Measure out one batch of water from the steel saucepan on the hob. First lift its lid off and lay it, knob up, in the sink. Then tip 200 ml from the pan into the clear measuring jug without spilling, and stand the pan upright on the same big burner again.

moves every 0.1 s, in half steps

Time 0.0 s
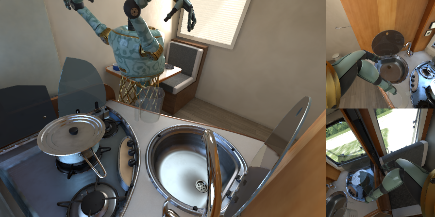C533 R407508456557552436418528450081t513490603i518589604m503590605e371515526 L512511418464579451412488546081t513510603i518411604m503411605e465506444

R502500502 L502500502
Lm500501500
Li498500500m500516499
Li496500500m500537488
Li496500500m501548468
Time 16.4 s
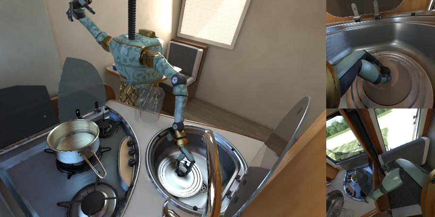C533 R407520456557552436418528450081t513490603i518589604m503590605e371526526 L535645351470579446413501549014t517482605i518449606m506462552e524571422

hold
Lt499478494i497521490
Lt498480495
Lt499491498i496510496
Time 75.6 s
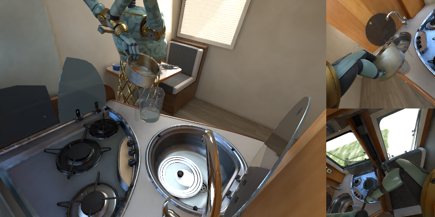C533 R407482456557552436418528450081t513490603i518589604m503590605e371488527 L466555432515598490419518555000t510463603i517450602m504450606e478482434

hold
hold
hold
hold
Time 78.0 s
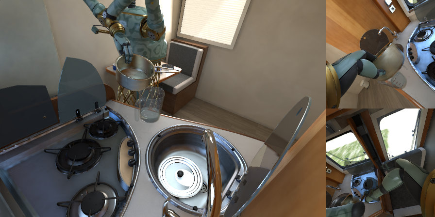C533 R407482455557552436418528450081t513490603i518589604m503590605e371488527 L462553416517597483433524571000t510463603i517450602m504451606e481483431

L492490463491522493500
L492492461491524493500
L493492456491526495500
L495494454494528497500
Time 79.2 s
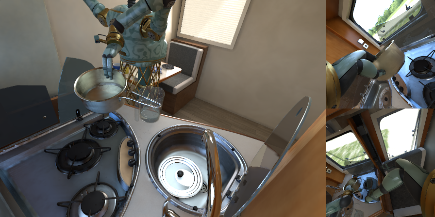C533 R407482455557552436418528450081t513490603i518589604m503590605e371488527 L455557381503596471494529595000t510463603i517450602m504450606e499491423

L481528454496532500500
L479534458494532501500
L480540462494530503500
L480544468496528502500
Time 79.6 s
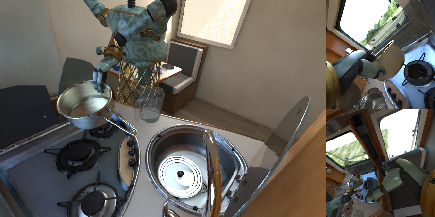C533 R407482455556552436418528450081t513490603i518589604m503590605e371488527 L451566370496595470516530594000t510463603i517450602m504450606e501498419

L481546474494526503500
L484550482490524505500
L485554488487520507500e501564476
L487556493483518508500
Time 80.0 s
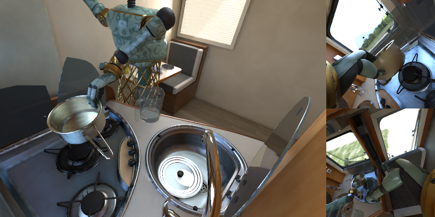C533 R407482455556552436418528450081t513490603i518589604m503590605e371488527 L447579365489593466531536588000t510463603i517450602m504450606e501508414

L490556497481514510500t507477488i499509497m500512494
L488556501483508512500
L486552503483504510500
L487548505485500510500
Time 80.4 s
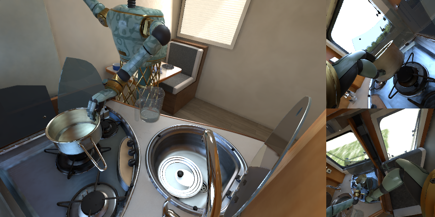C533 R407482455556552436418528450081t513490603i518589604m503590605e371488527 L444592364481588457533547582000t510463603i516450603m503451606e498522411

L489542507487500509500i501508497m501512493
L493536509489500507500
L495532509490500505500
L497526506492500505500m499510494
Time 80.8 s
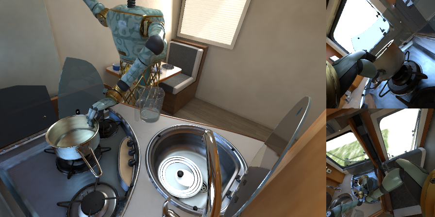C533 R407482455556552436418528450081t513490603i518589604m503590605e371488527 L442601365478585452531553579000t511463603i517450602m505451606e493531411

L498520504
L498516504494500503500
L499512506
L499508506i500509497m501512494
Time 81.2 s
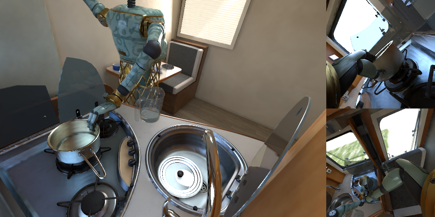C533 R407482455556552436418528450081t513490603i518589604m503590605e371488527 L442605365477584451531554578000t510463603i517450602m504451606e491536411

L500504504
L500500504
L500498504496500502500t505477488m499509495
hold
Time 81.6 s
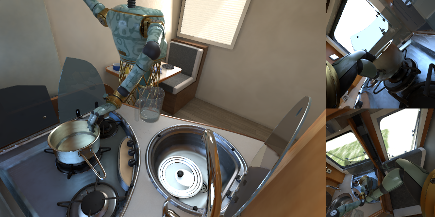C533 R407482455556552436418528450081t513490603i518589604m503590605e371488527 L442606365476583450530555578000t511462603i517450603m506451606e490537412

hold
hold
Lm499511494
hold
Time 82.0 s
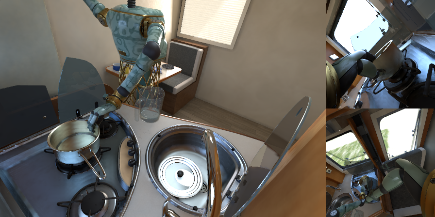C533 R407482455557552436418528450081t513490603i518589604m503590605e371488527 L442606365476583450530555578000t511462603i517450603m505450606e490537412

L501498506
hold
hold
hold
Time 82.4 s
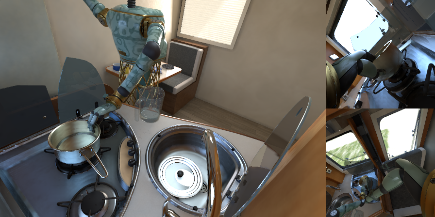C533 R407482455557552436418528450081t513490603i518589604m503590605e371488527 L442606365476583450530555578000t511462603i517450603m504450606e490537412

L500500502500500500500t503484493i500507498m500508496
Lt501495498i500502499m500502499
Lt500501500i500499500m500499500
Lt500502500i500498500m500498500
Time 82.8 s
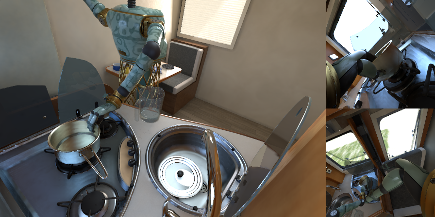C533 R407482456557552436418528450081t513490603i518589604m503590605e371488527 L442606365476584451530555578003t511464603i517448603m504449607e490537412

Lt500503500i500497500m500497500
Lt500505500i500496500m500495499
Lt501520500i500484502m500488499
Lt502520501i501479502
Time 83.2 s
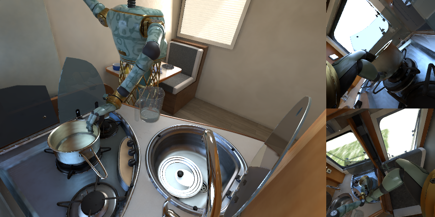C533 R407482455557552436418528450081t513490603i518589604m503590605e371488527 L442606365476584451530555578022t511474604i517438604m505441606e490538412

Lt502515501i501485502m499493500
Li501497500
Li500505500m499500500
Li500507500
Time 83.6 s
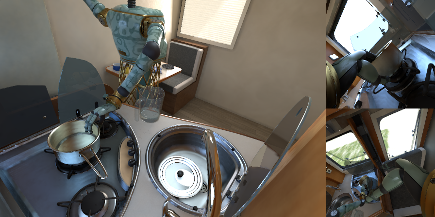C533 R407482455557552436418528450081t513490603i518589604m503590605e371488527 L442606365476583450530555578038t513485605i518431605m504437606e490538412

Li500507500
hold
hold
L500482504
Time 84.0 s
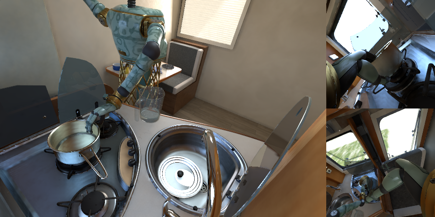C533 R407482455557552436418528450081t513490603i518589604m503590605e371488527 L442606365476583450530555578036t513485605i518436605m503437606e490538412

L502464504
L502448504e524468495
L502436504
L505430508
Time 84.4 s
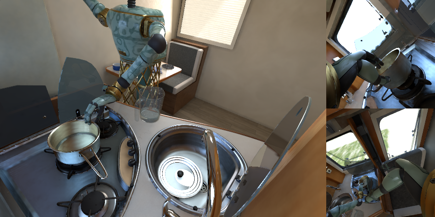C533 R407482455557552436418528450081t513490603i518589604m503590605e371488527 L442594365476584451530555578036t513485605i518437605m503437606e495530411

L509428513498498500500
L519426524494498501500
L526426533492500499500
L528432537490500499500
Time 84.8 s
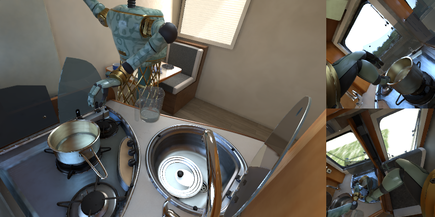C533 R407482455557552436418528450081t513490603i518589604m503590605e371488527 L446578370476581447530558576036t513485605i518437605m503437606e504520412

L526438535492500501500
L519452528494500501500
L514470519496500498500
L507486509
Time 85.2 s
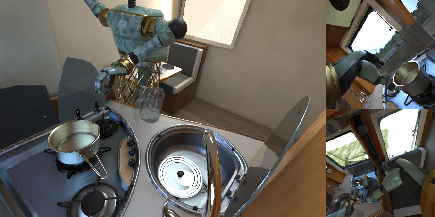C533 R407482456557552436418528450081t513490603i518589604m503590605e371488527 L451569375477579444530561573036t513485605i518437605m503437606e512515416

L500496504498500500500
hold
hold
hold
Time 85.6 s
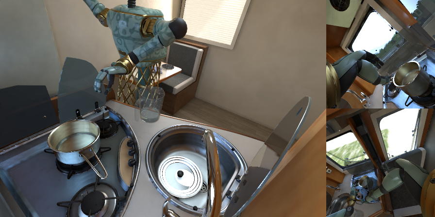C533 R407482455557552436418528450081t513490603i518589604m503590605e371488526 L450569375476579443530562573036t513485605i518437605m503437606e513515416

hold
hold
hold
hold
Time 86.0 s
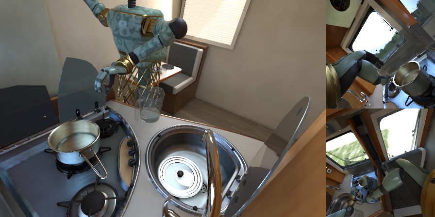C533 R407482456556552436418528450081t513490603i518589604m503590605e371488527 L450568375476579443530562573036t513485605i518437605m503437606e513515416

hold
hold
hold
hold
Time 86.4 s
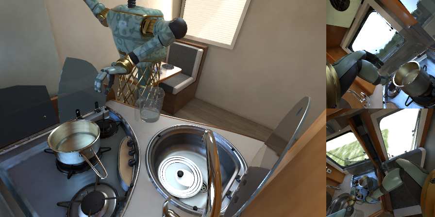C533 R407482455557552436418528450081t513490603i518589604m503590605e371488526 L450569375476579443530562573036t513485605i518437605m503437606e513515416

hold
hold
hold
hold
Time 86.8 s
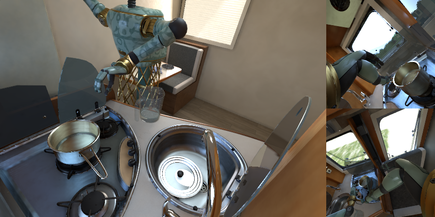C533 R407482455557552436418528450081t513490603i518589604m503590605e371488527 L450569375476579443530562573036t513485605i518437605m503437606e513515416

done
